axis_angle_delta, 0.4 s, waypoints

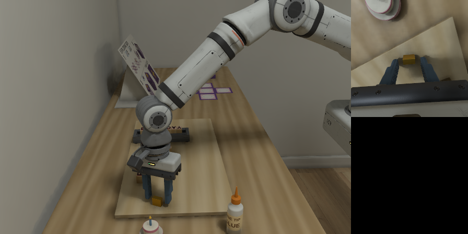R 701 220 38, 0 0 -100, 93 -37 0, 44. Base. Camera 644 884 543, 1 -92 -40, -100 0 -2

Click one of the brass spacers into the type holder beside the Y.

position: 0.0 0.1 0.0; gripper: 1.4
base: 0.0 0.0 0.0
